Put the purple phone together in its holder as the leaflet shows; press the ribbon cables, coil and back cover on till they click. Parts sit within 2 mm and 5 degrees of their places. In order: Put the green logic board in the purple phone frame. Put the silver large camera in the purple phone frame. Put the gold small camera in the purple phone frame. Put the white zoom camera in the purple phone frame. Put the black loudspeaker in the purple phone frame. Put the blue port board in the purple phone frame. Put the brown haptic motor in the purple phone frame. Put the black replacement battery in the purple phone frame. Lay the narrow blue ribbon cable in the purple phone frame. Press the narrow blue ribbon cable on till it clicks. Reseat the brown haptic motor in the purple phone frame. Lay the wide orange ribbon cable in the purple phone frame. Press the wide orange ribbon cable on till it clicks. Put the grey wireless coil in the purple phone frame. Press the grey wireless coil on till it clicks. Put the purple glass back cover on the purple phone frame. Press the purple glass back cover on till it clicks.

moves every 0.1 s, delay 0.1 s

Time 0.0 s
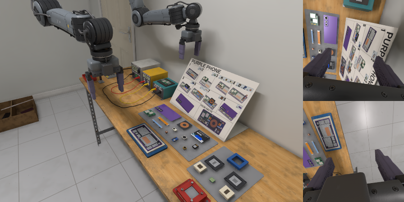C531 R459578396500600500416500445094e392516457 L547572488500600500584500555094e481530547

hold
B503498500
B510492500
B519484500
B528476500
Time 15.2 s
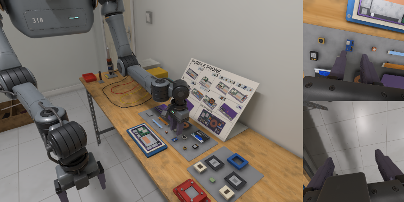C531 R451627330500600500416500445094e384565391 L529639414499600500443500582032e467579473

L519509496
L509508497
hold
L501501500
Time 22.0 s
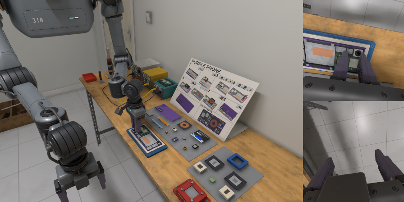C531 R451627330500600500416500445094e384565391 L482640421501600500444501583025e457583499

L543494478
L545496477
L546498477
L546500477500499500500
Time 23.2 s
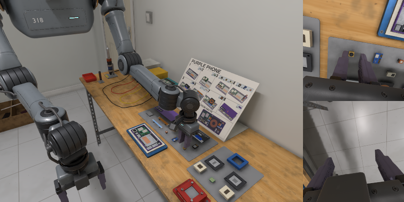C531 R451627330500600500416500445094e384565391 L535641397499600500443500582025e473569454

hold
L500500500
hold
hold
L499503500500499500500
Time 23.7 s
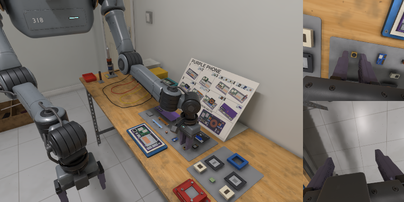C531 R451627330500600500416500445094e384565391 L536642396500600500443500582025e473569453

L498506500500498500500
L498507499500498500500
L500506500
L501503500
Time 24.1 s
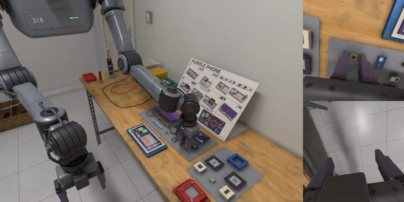C531 R451627330500600500416500445094e384565391 L535644396500600500441500581025e473568452

hold
hold
L500501500500500500484
hold
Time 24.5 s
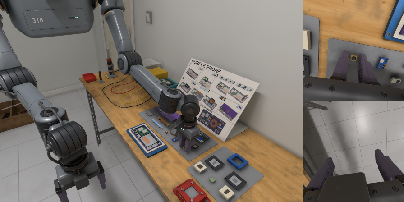C531 R451627330500600500416500445094e384565391 L535645396500600500441500581025e473568452

L500500500
hold
hold
hold
hold
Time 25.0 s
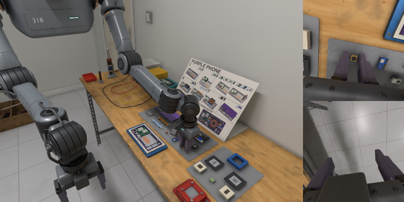C531 R451627330500600500416500445094e384565391 L535645396500600500441500581015e473568452

hold
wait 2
L498495501
L495490503
L486487507
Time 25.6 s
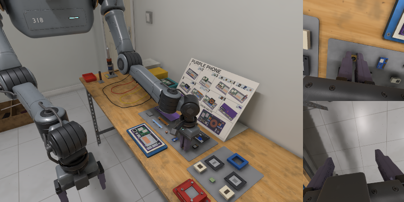C531 R451627330500600500416500445094e384565391 L535644396500600500441500581012e472568452

L474486513500501500500
L464489517
L457492519
L455495520
